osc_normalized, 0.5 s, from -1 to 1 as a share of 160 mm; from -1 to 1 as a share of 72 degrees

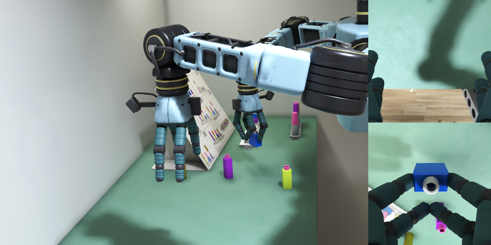R 371 -181 104, 0 1 -100, -68 73 1, 30, tips 19 -22 131, 19 24 132, -19 6 126, -19 -6 126. L 424 394 249, 0 0 -100, 0 -100 0, 112, tips 19 66 131, 19 -66 131, -19 -66 131, -19 66 131. Base. Camera 170 1223 582, 27 -92 -29, -96 -25 -8

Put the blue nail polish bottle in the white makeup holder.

[0.128, -0.759, 0.035, -0.003, -0.001, -0.206, 0.72, 0.000, 0.000, 0.000, 0.000, 0.000, 0.000, 0.000, 0.000, 0.000, 0.000, 0.000, 0.000, 0.000, -0.002, 0.001, 0.000, 0.000, 0.000, -1.00, 0.000, 0.000, 0.000, 0.000, 0.000, 0.000, 0.000, 0.000, 0.000, 0.000, 0.000, 0.000, 0.000, 0.000, 0.000]
